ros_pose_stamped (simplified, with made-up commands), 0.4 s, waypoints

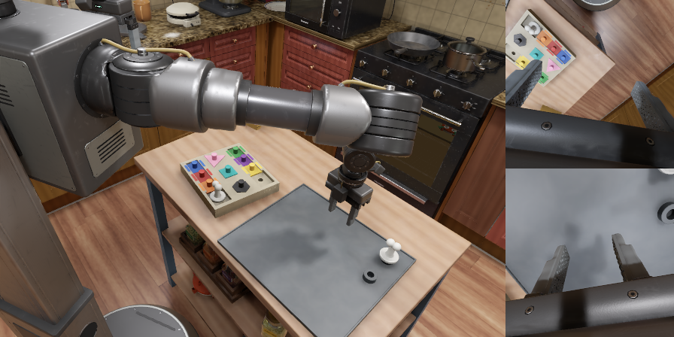R 364 -596 126, 0 1 -100, -49 -87 -1, 54. L 315 15 490, 0 0 -100, 0 100 0, 110. Base. Camera -353 -615 832, 72 28 -64, 38 -92 2
right_pose: {position: {x: 0.3639, y: -0.5956, z: 0.1257}, orientation: {x: -0.968, y: 0.251, z: 0.002, w: 0.004}}
right_gripper: {position: 0.0535}
left_pose: {position: {x: 0.3145, y: 0.0149, z: 0.4904}, orientation: {x: 0.000, y: -1.000, z: 0.000, w: 0.000}}
left_gripper: {position: 0.1100}
base: {forward: 0.0000, left: 0.0000, turn_left: 0.000}

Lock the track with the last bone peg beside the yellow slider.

right_pose: {position: {x: 0.3597, y: -0.7467, z: 0.1115}, orientation: {x: -0.975, y: 0.222, z: 0.000, w: -0.002}}
left_pose: {position: {x: 0.3148, y: 0.0152, z: 0.4904}, orientation: {x: 0.000, y: -1.000, z: 0.000, w: 0.000}}
